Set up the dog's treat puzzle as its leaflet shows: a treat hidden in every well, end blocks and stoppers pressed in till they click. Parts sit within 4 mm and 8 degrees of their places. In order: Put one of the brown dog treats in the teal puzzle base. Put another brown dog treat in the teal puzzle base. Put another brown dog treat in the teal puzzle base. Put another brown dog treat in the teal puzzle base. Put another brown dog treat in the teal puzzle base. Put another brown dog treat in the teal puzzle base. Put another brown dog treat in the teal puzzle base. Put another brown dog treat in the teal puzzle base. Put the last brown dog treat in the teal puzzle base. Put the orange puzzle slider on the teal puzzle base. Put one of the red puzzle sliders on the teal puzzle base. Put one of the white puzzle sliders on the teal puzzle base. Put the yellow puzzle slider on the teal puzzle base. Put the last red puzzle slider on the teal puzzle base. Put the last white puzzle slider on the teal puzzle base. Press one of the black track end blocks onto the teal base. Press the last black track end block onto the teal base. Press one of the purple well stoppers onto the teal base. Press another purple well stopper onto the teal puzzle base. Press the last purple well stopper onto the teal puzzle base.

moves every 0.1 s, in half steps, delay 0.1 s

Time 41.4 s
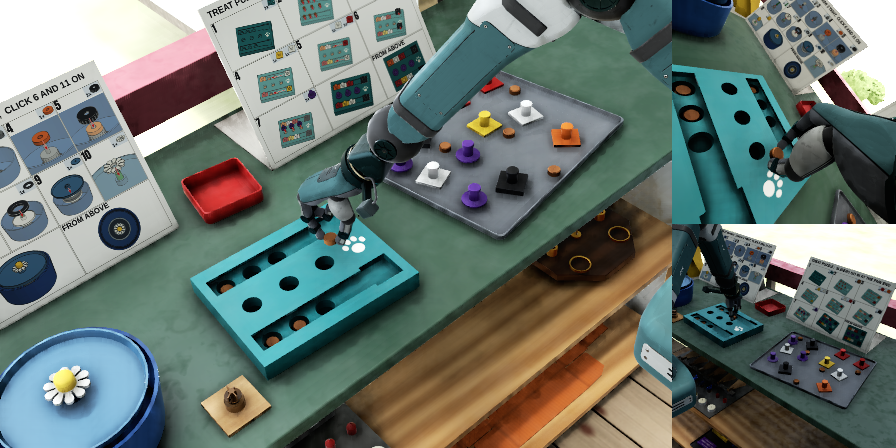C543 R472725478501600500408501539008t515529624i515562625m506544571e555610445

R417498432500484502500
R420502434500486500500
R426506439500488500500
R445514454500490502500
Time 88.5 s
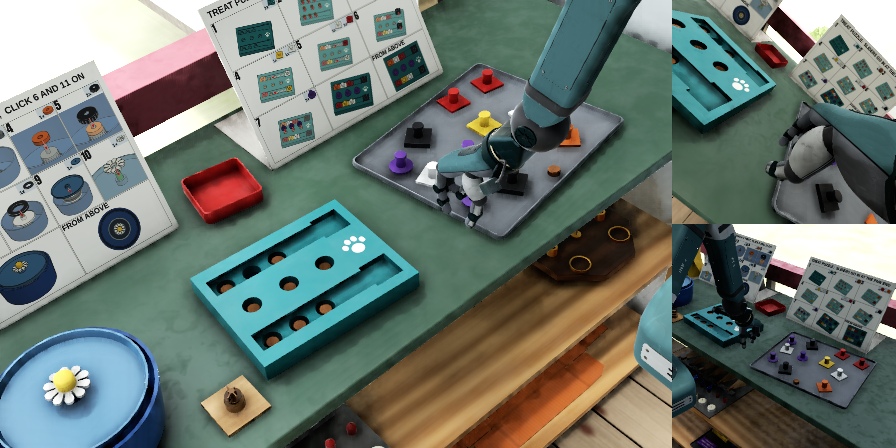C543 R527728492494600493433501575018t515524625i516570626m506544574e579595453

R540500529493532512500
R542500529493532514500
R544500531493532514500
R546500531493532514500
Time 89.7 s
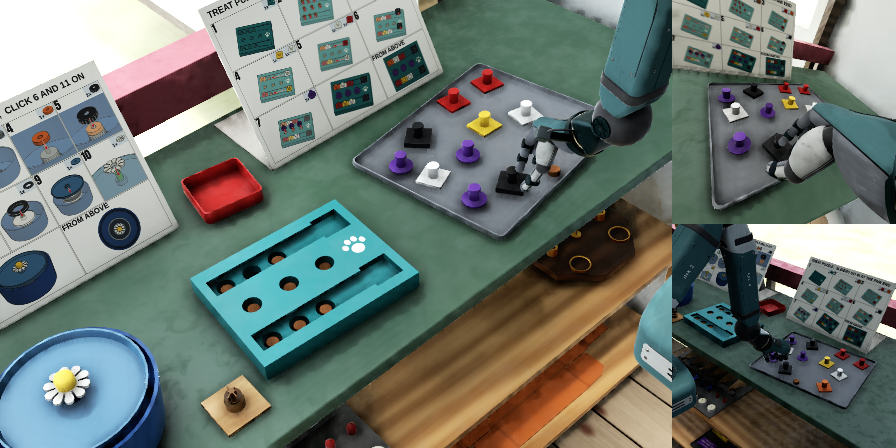C543 R557728514456590501504500600018t515524625i516570626m506544574e593597467

R578502554502528504500
R576504556502524502500
R553514544500516500500
R530522528500508498500
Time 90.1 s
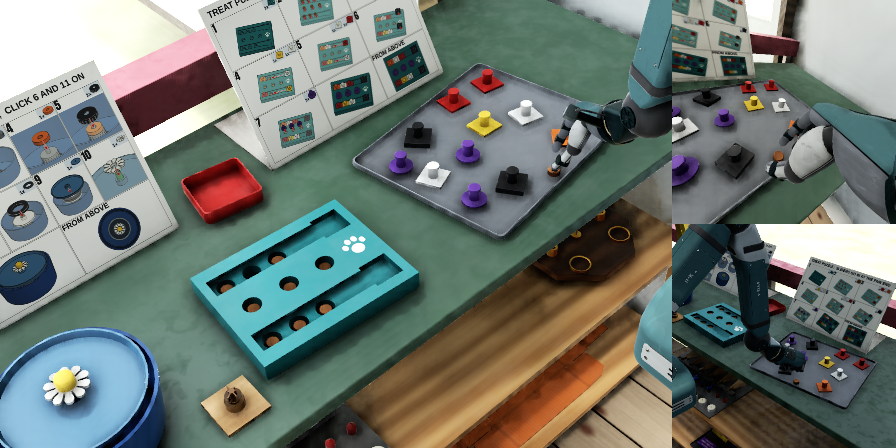C543 R571728524454588510522500598018t515524625i516570626m506544574e599598471

R513516515
hold
hold
R502500500
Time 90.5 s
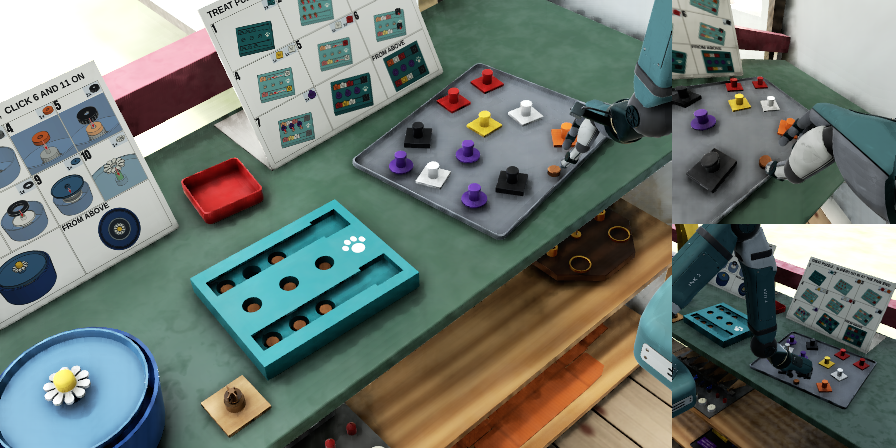C543 R574731528455588511525500597018t515524625i516570626m506544574e600601475

hold
hold
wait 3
R490520503500498500500
R480538505500496500500
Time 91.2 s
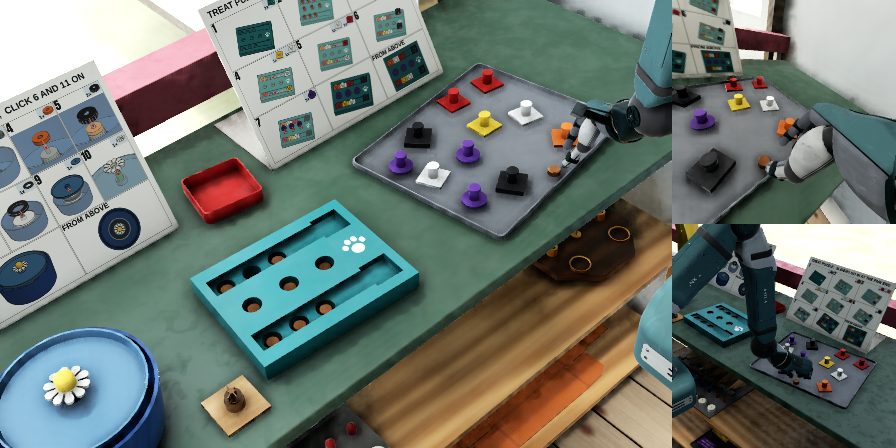C543 R575731528455588512525500597018t515524625i516570626m506544574e600601475

R479540507500496500500
R484530505
R490516501500498500500
R496506500
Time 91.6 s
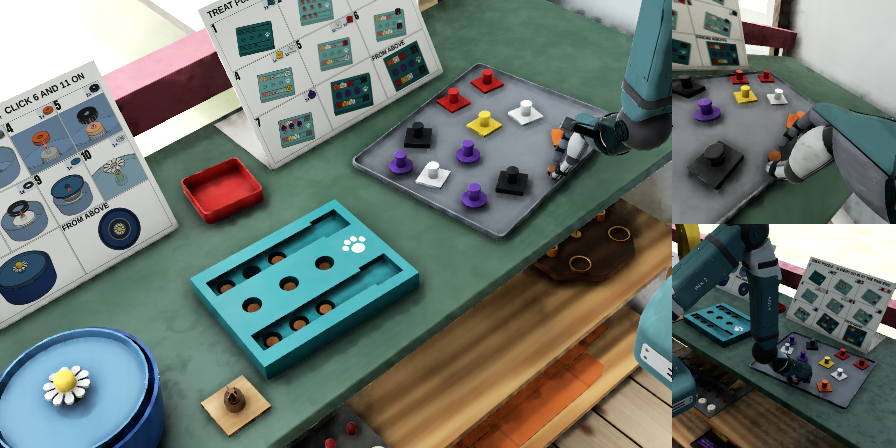C543 R571739529454588510522500597018t515524625i516570626m506544574e596607480

hold
Rt500505500i500494500
hold
Rt500505500i500493500
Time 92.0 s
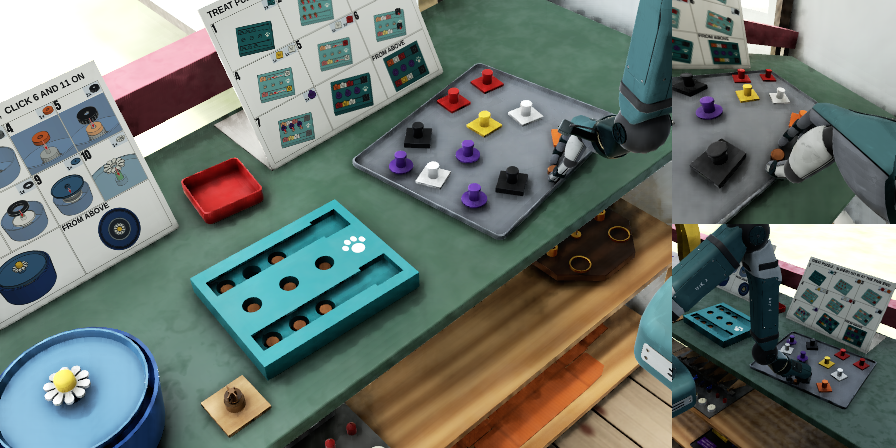C543 R570740529454588510522500598015t515526625i516567626m506544574e596608481

Rt500505500i500495500
hold
Rt499502499i500495498
Rm500500498
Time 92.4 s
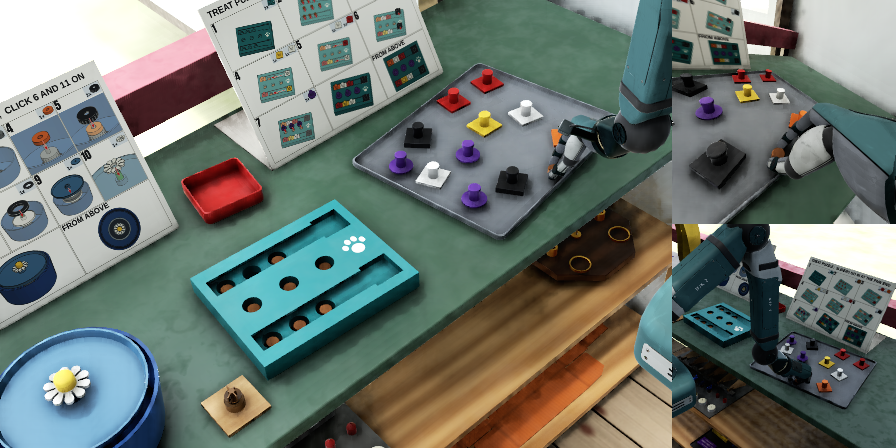C543 R570740529454588510522500598008t516530625i516563626m506544574e596608481

Rt499503499i500494499m500500497
hold
hold
hold
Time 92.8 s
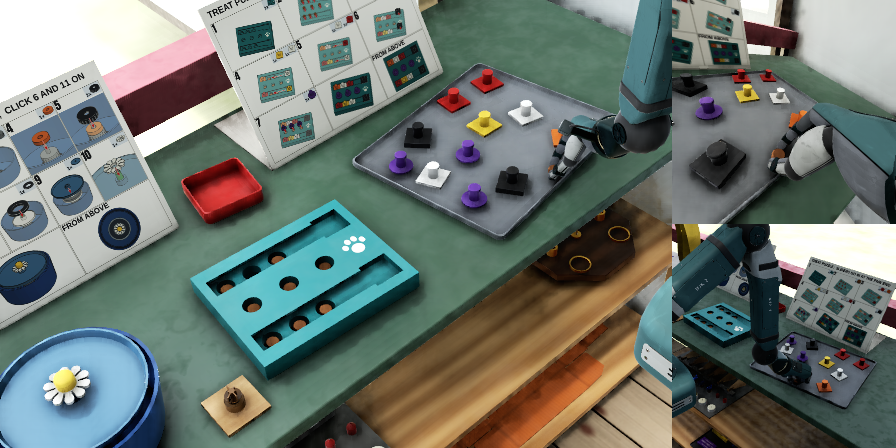C543 R570740529454588510522500598008t515529624i515561626m506544571e596608481

R512478495500502500500
R519454491500504500500
R499438480500498500500
R470436468500490500500
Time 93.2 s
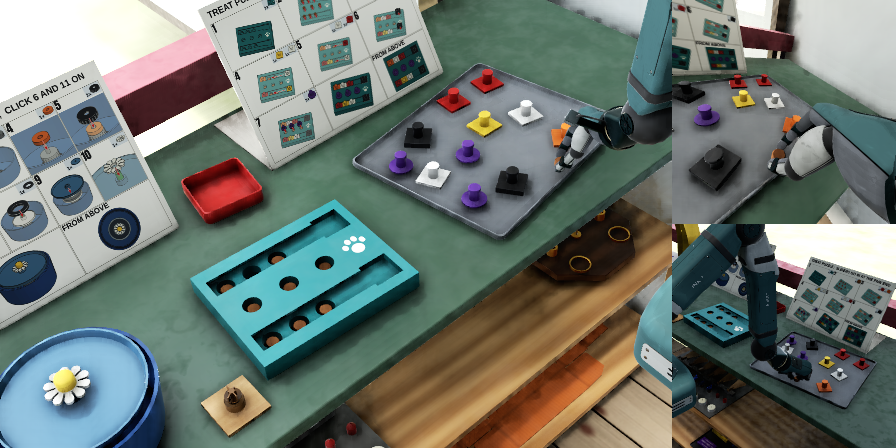C543 R572733528454588511523500597008t515529624i515561626m506544571e598604477

R436456463500482500500
R412482464500478500500
R400496465498474500500
R396500465498474500500
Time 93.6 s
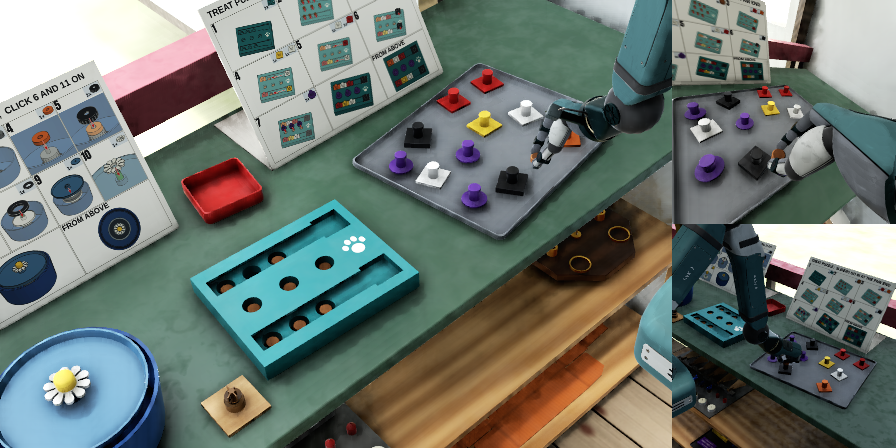C543 R558725520454588504509500600008t515529624i515561626m506544571e595596467

R397500461500474502500
R397500461500476502500
R395500460500476500500
R394500462500476500500
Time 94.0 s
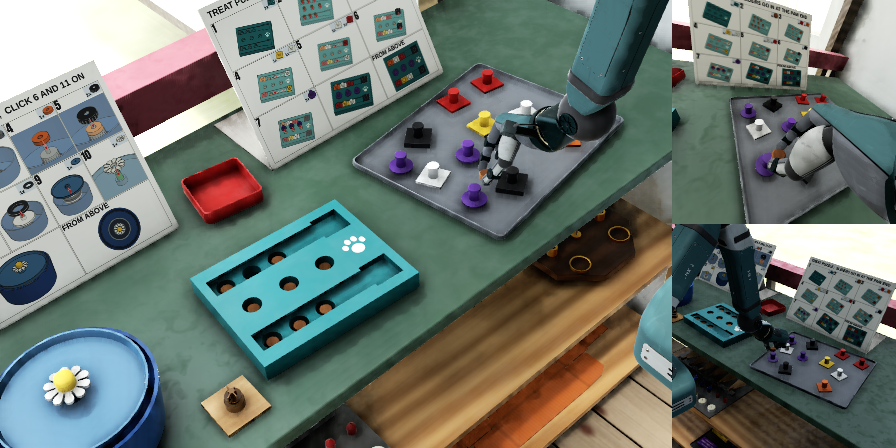C543 R533725511454589494488500599008t515529624i515561626m506544571e583598462

R395500460500478502500
R395500460500478502500
R397500461500478500500t501504499m500500499
R397500461500480500500
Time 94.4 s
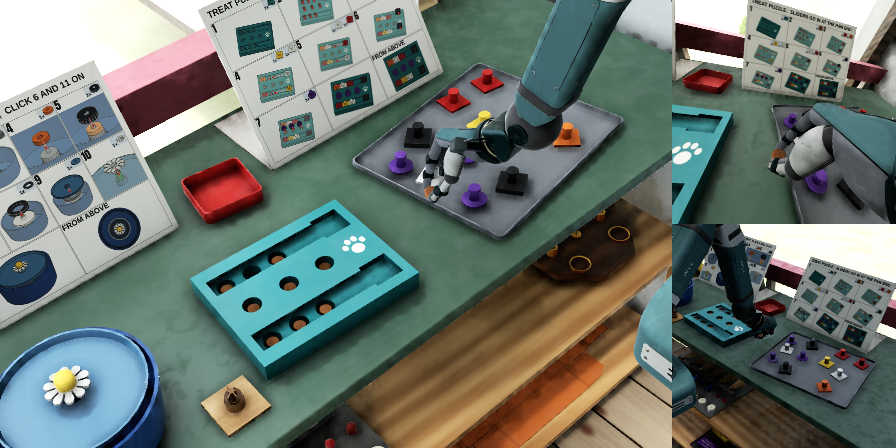C543 R514725504455589488473500596008t515529624i515561626m506544571e576600459

R397500461500482502500
R397500461500482502500
R397500461500482500500
R399500461500484500500
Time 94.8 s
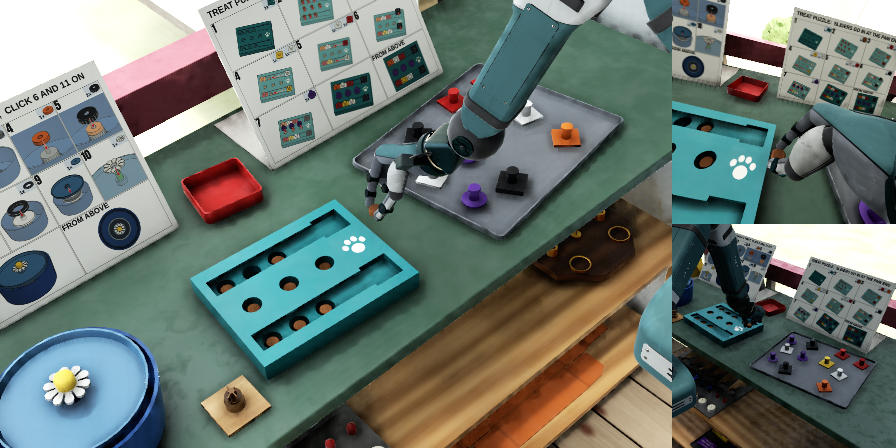C543 R489725494458589480458500591008t515529624i515561626m506544570e565606454

R399500461500484502500
R401500461500486502500
R401498461500486502500
R400498463500486500500
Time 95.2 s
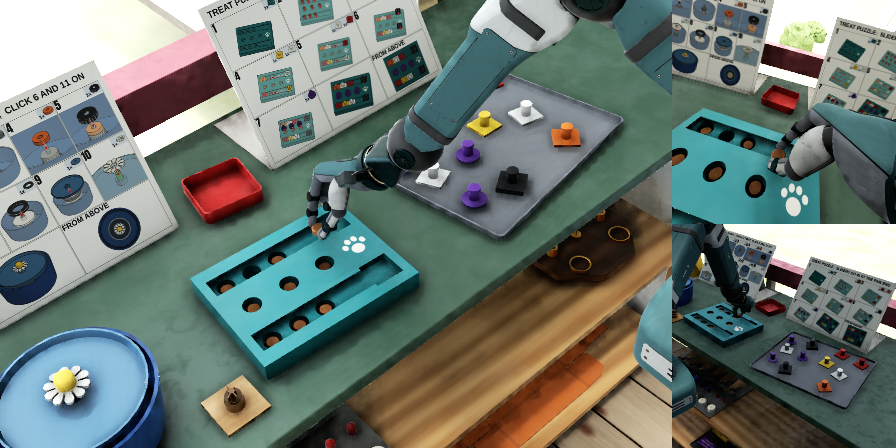C543 R470725487460588476449500586008t515529624i515561626m506544570e558611451

R402502465500488500500
R412506466500490502500
R436514475500492502500
R461520485
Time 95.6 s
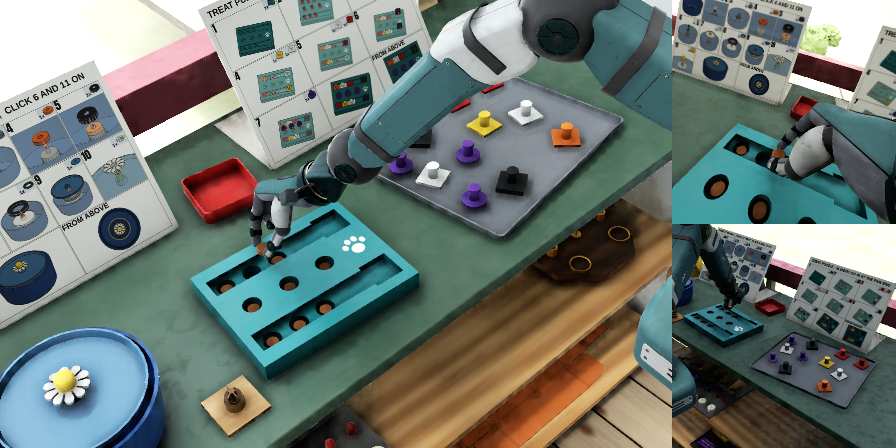C543 R450726479463589472442501581008t515529624i515561626m506544570e549620448

R482514493500498502500
hold
hold
hold
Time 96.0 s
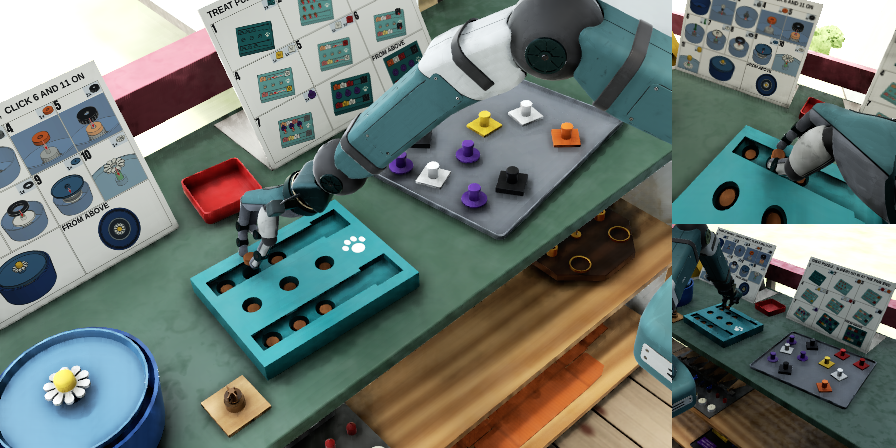C543 R446729478463588472440500580008t515529624i515561626m506544570e547625447

hold
hold
R500500500
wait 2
R498508502
R496514502
R496516500
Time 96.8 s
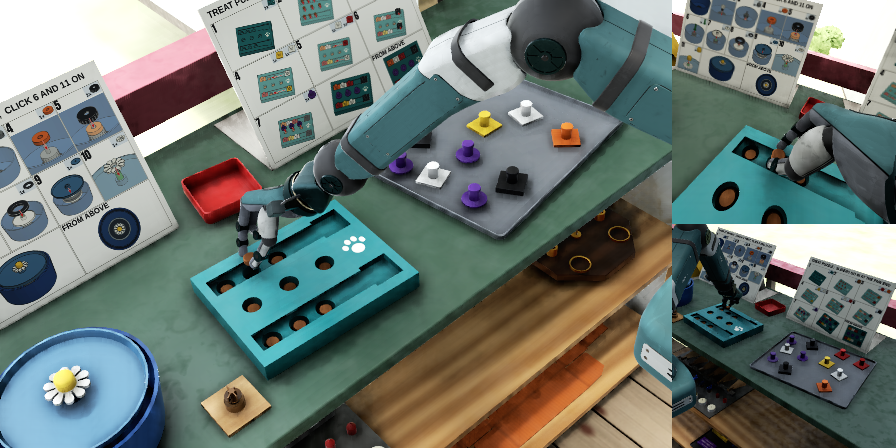C543 R446730478462588472440500580008t515529624i515561626m506544570e546625447

R498512500t501503500i500497499
R500506500t500501500i500499500
Rt500499500i500501500
Rt500497500i500503500
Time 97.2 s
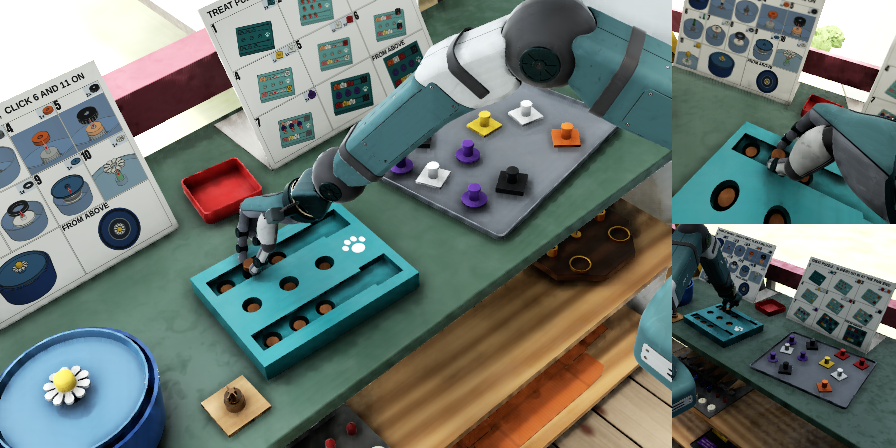C543 R446732478463588472440500580009t515528625i515561626m506544570e545627448

Rt500495500i500505500
Rt500495500i499508500m500500502
Rt500500499i500505500
Ri500502499m500500502
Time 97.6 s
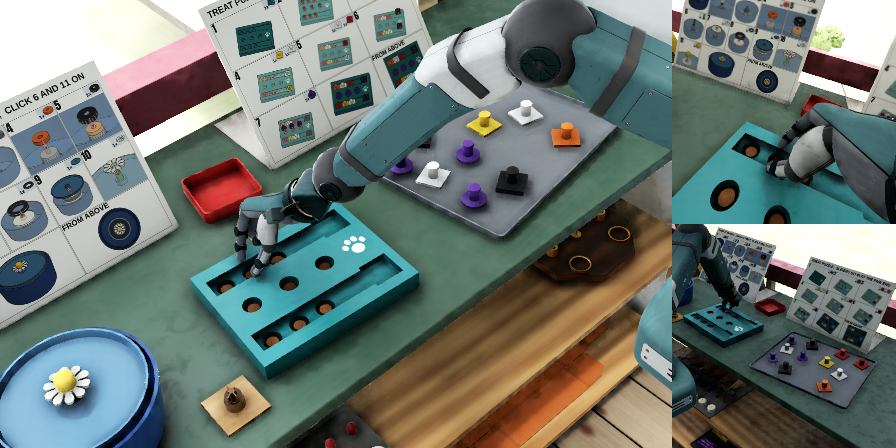C543 R446732478463588472440500580017t515523625i515567626m506544571e545627448

Rt500503500m500500502
hold
hold
R515482511500502500500m500500501
R536464523500504500500
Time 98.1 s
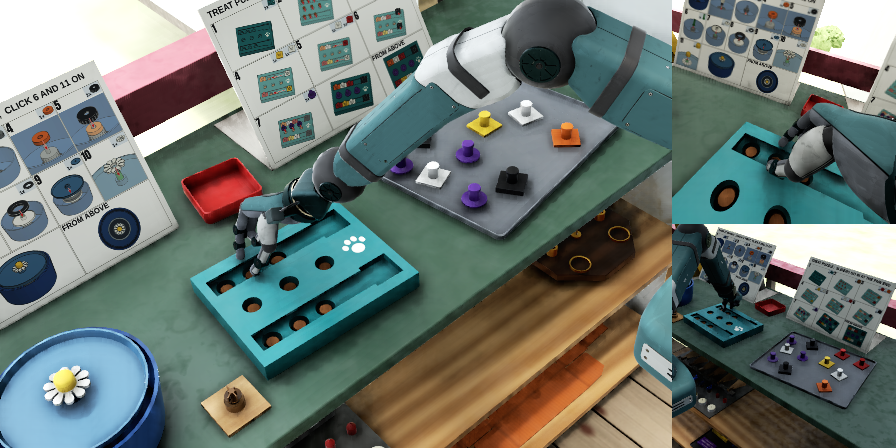C543 R446732478463588472441500580014t515526624i515568625m506544574e545627448

R564468535500508500500
R583482544500510498500
R591494551502510494500
R594498553505508492500t500497500i500503500
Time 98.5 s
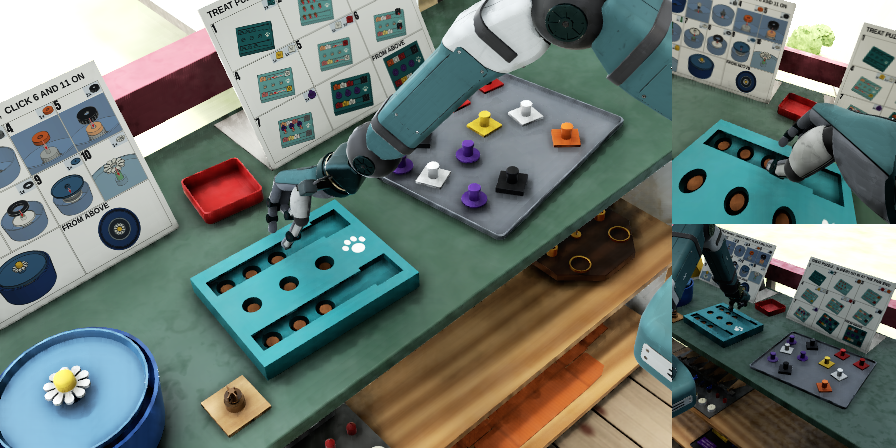C543 R461726486461589475446500584014t515526624i515568625m506544574e552617450

R596498553505506490500
R595498551505506490500t500497500
R594500553507506488500
R596500555507504486500
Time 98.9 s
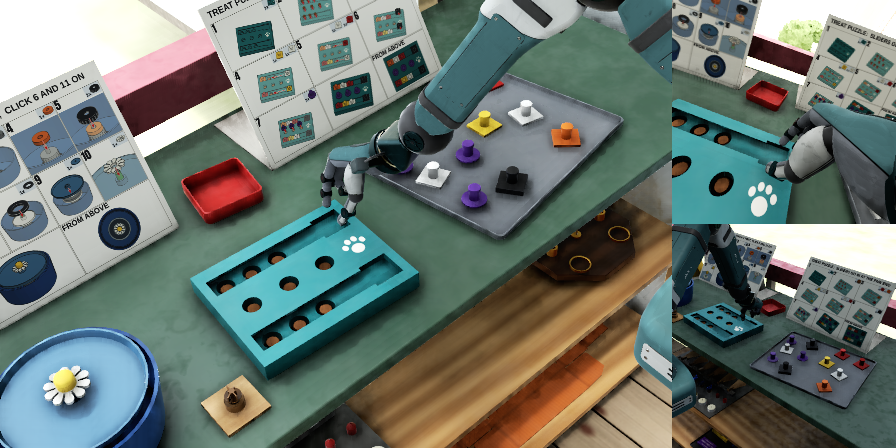C543 R482726498466592481451500587019t515523625i516571625m506544574e561610455

R596500553507504486500
R596500553507504486500
R594500553507502484500
R596498555507502484500
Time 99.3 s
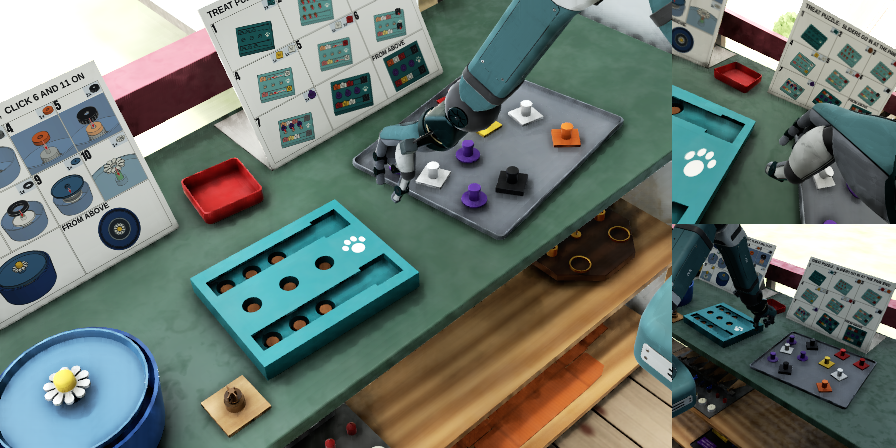C543 R503726509474596487453500588019t515523625i516571625m506544574e570605459

R596498555507502486500
R596500555507504486500
R596500555505504486500
R598500555505504486500
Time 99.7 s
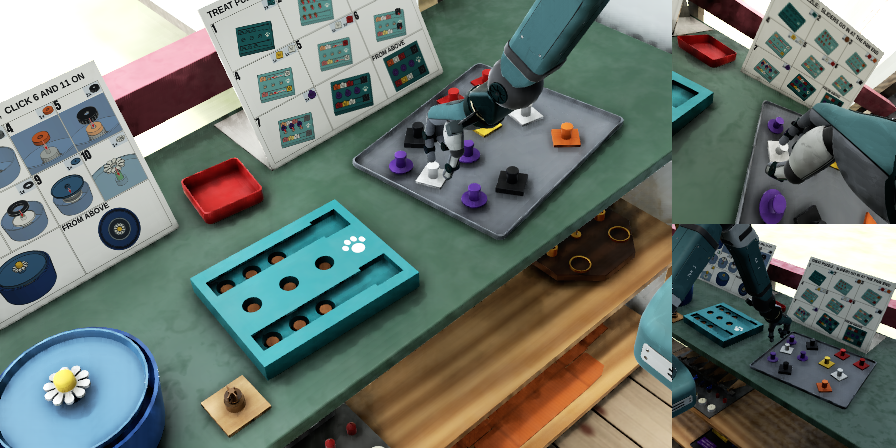C543 R526726522485599493455500589019t515523625i516571625m506544574e581601465

R598500555505504486500
R598500555505506488500
R598500555505508490500
R600500555505510490500
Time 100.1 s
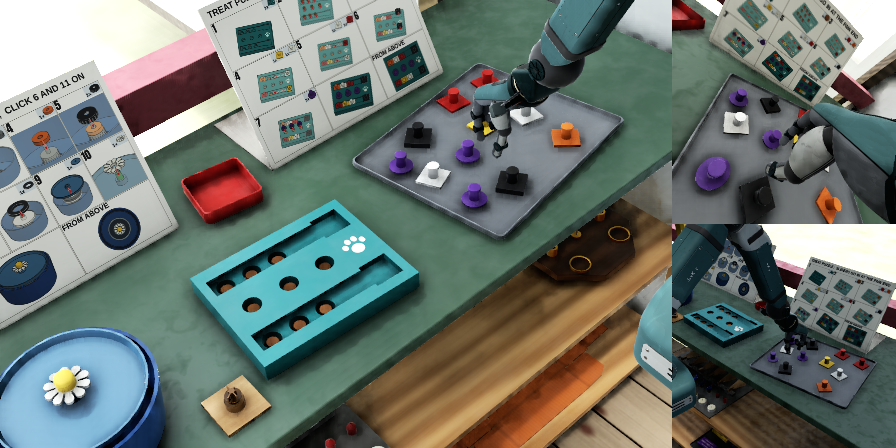C543 R545726533493600496459501591019t515523625i516571625m506544574e587600468

R600500553502514494500
R600500553502518496500
R598500553502520498500
R591504549500520498500
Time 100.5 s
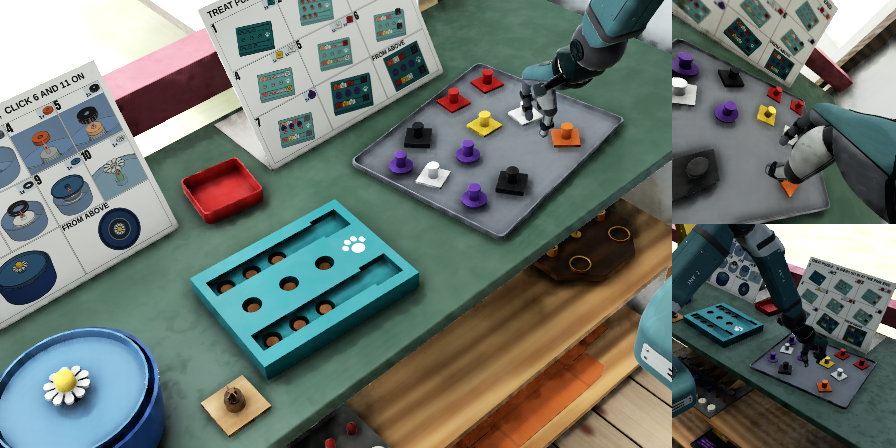C543 R566726544496600499470500595019t515523625i516571625m506544574e596600472

R568514537500514498500
R544522523500508498500
R523516512500504500500
hold
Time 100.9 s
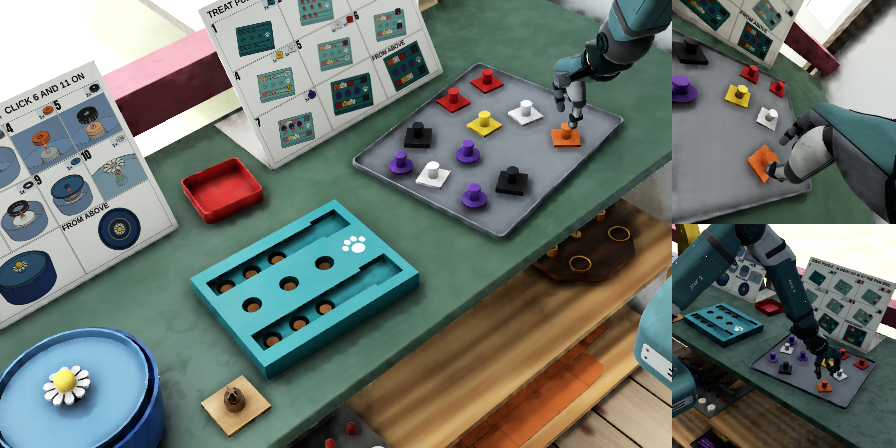C543 R578729551497600499479501598019t515523625i516571625m506544574e602602477

hold
hold
hold
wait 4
R500514500
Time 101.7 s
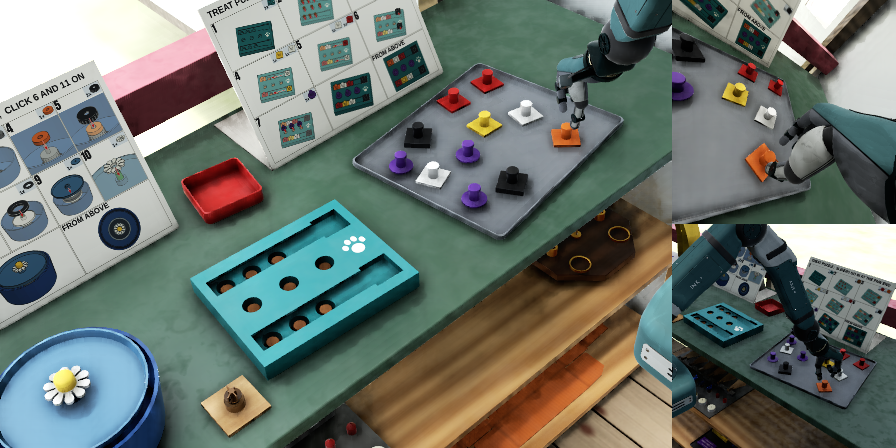C543 R579729551497600499479501598019t515523625i516571625m506544574e602603478

R500528500
R498528500
R500522498
R500512498
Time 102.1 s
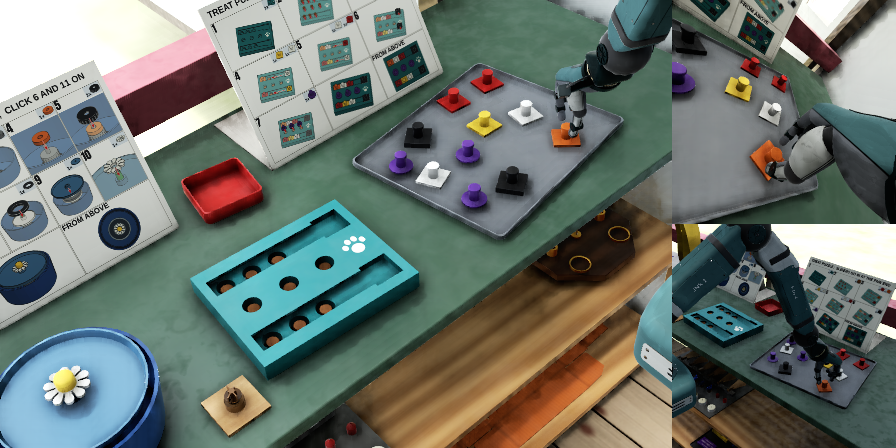C543 R579735551497600499479501598019t515523625i516571625m506544574e601606481

R500504500
hold
Rt500506500i500496500
hold
Rt500506500i500496500
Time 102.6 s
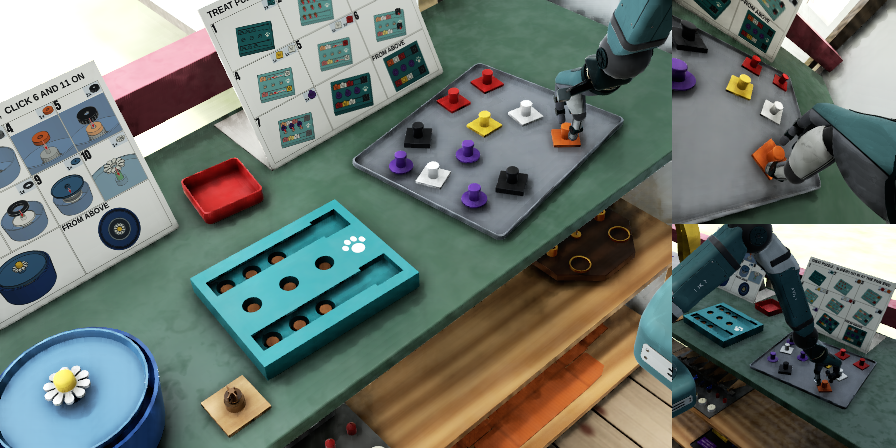C543 R579735551497600499479500598016t515526625i516569625m506544574e601607481

Rt500505500i500496500
Rt500504500i500496500
Rt500504500i500496500
Rt500501500i500499500
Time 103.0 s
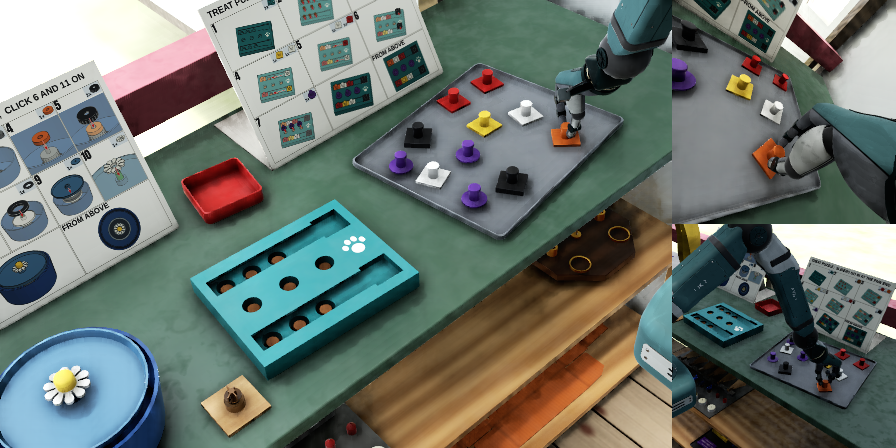C543 R579735551497600499479500598008t515531625i516565625m506544574e601607481

Rt500504499i500497499m500500498
Rm500500497
Rt500505499i500495499m500500497
Rm500500497
Rm500500497
hold
R500496500
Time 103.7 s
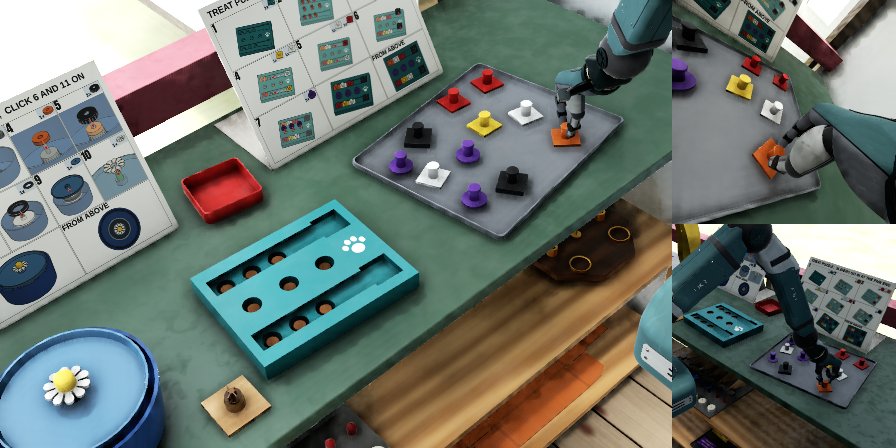C543 R579735551497600499479500598007t515532625i515564625m506544570e601607481

R498476500
R492454495500498500500
R469442484500492500500
R442446472500486500500
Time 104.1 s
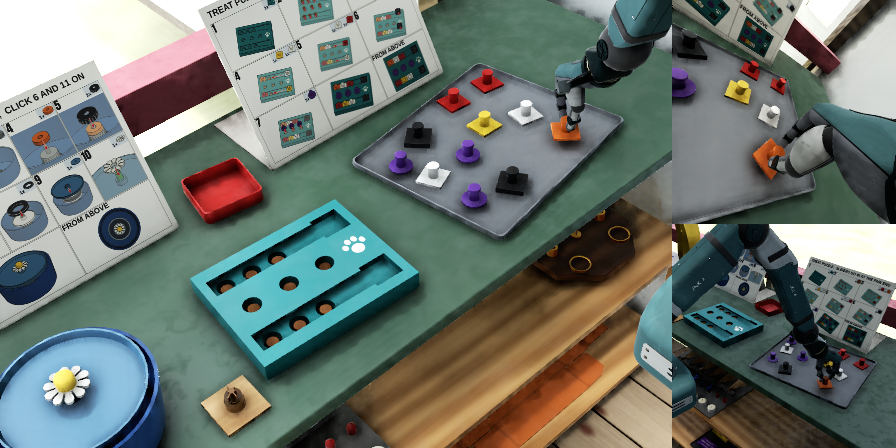C543 R578730551497600499479500598007t515532625i515564625m506544569e602603478

R421466460500482500500
R409486455500478500500
R403496453500478500500
R401500451500478500500
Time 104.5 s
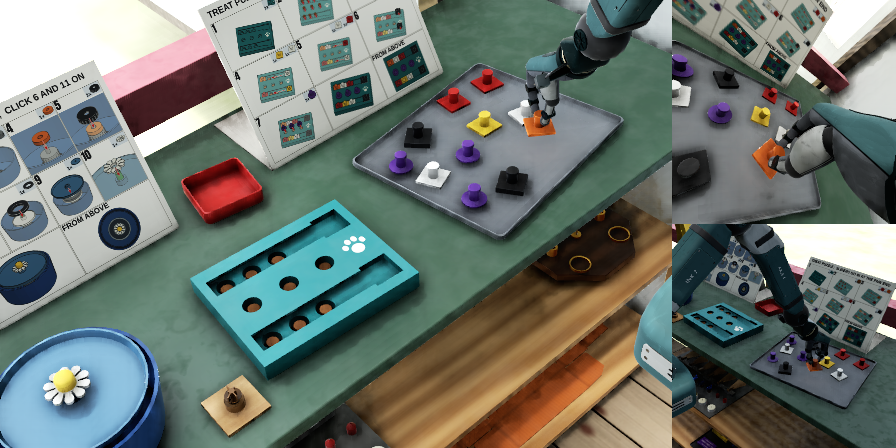C543 R563722543497600499466500594007t515532625i515564625m506544569e597598470

R401500451500478500500
R401500451500478500500
R401500451500478500500
R401500449500478502500
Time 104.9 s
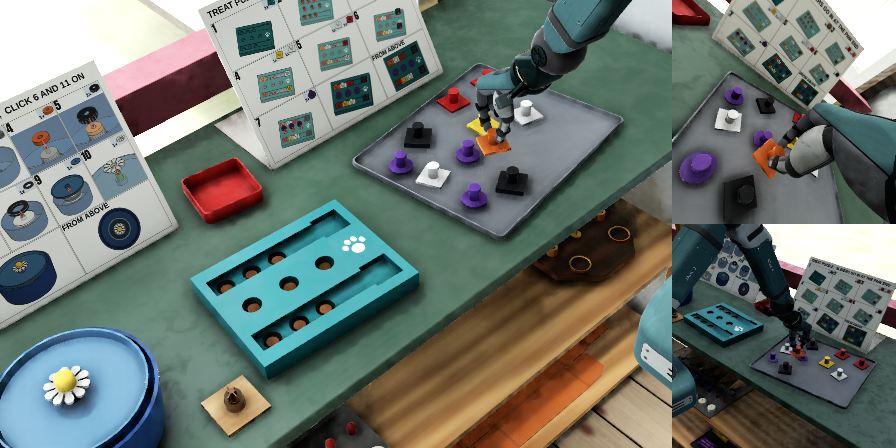C543 R542722533498600499450500587007t515532625i515564625m506544569e588598466

R401500449500480502500
R403500451500480500500
R403500449500480500500
R401500449500480500500
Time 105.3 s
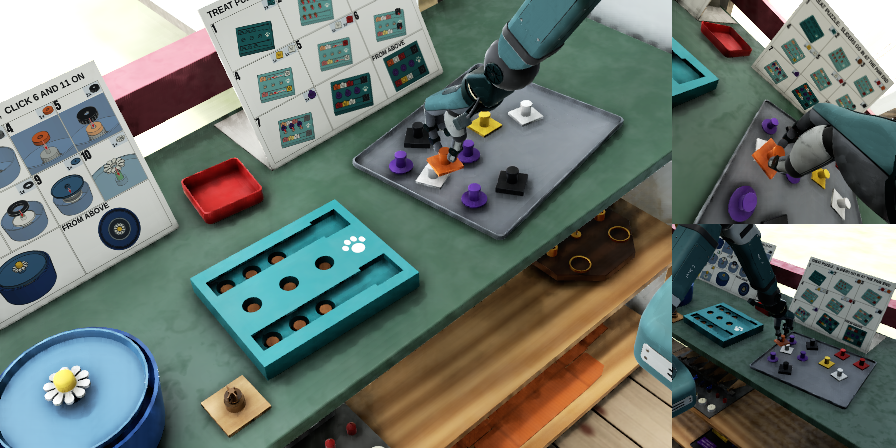C543 R519722521498600498435500576007t515532625i515564625m506544569e577601462

R403500449500480500500
R403498451500482502500
R403498449500482502500
R405500449500482502500
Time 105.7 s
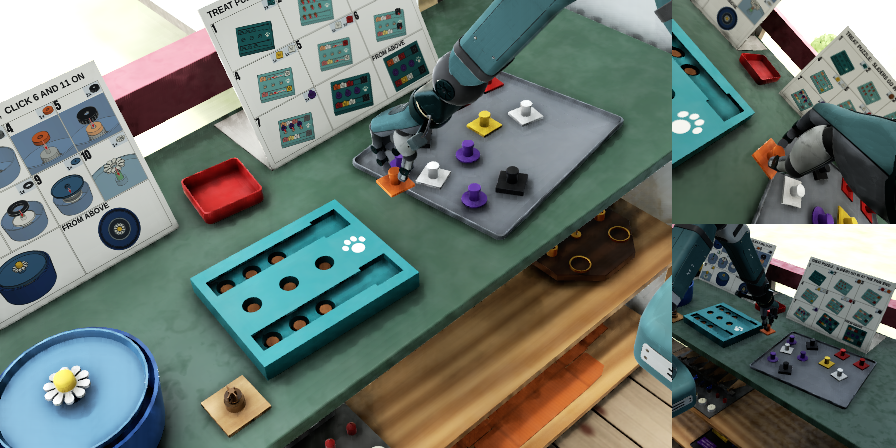C543 R500722512499600498426500567007t515532625i515564625m506544569e570604459

R409504451500484500500
R417506456500486500500
R440512468500490502500
R463518479500494502500
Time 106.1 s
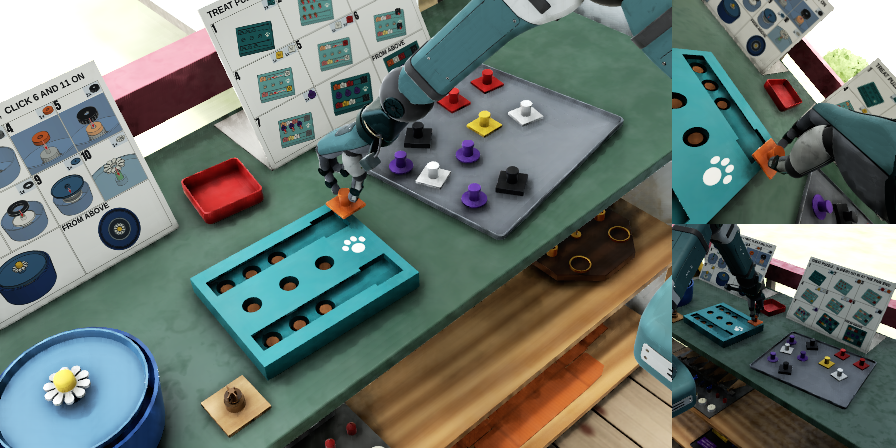C543 R479724501499600497417501556007t515532625i515564625m506544569e560611455

R483514489
hold
hold
hold
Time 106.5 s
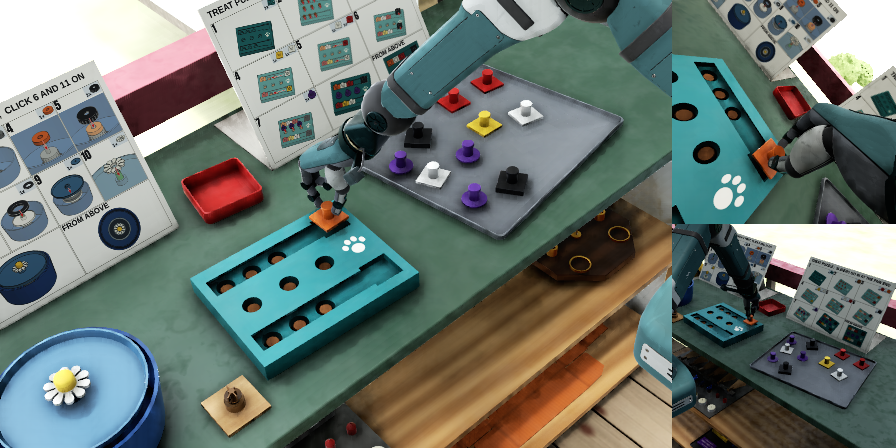C543 R476726499499600497416500555007t515532625i515564625m506544569e558613455

hold
hold
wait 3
R502500502494510502500
R504502502488518503500
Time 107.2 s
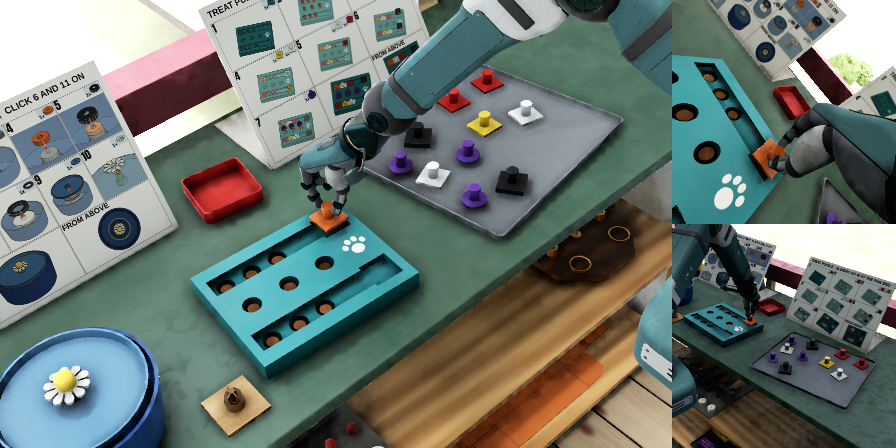C543 R476726499498600495418501557007t515532625i515564625m506544569e558613455

R504506502492512503500
R500506502498504502500
R500506500
R500506500
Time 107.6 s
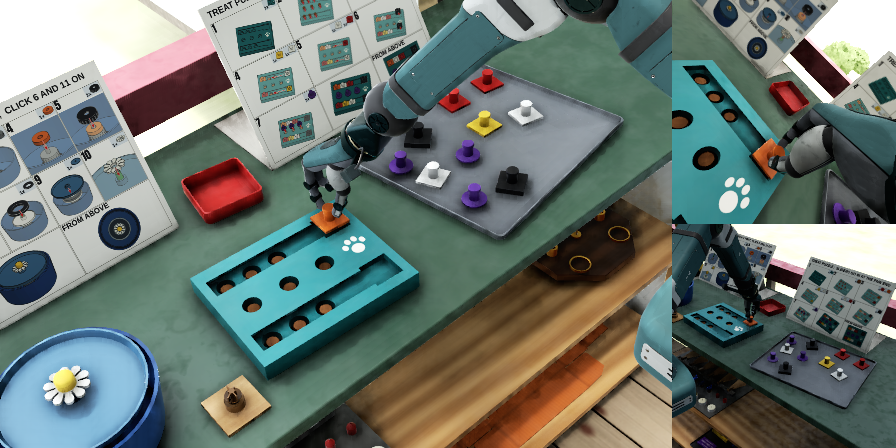C543 R476727499496600492422502562007t515532625i515564625m506544569e558614455

R500506500
R500508500
R500510500
R500510500
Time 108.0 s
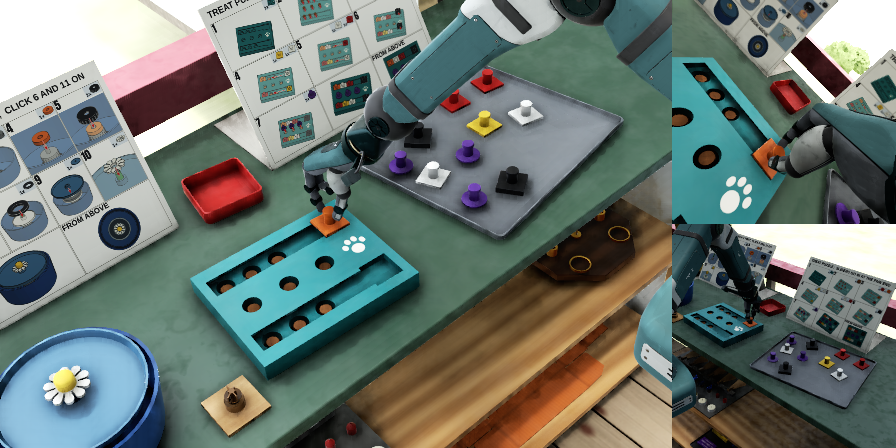C543 R476729499496600492421502562007t515532625i515564625m506544569e557615456

R500510500
R500510498
hold
hold
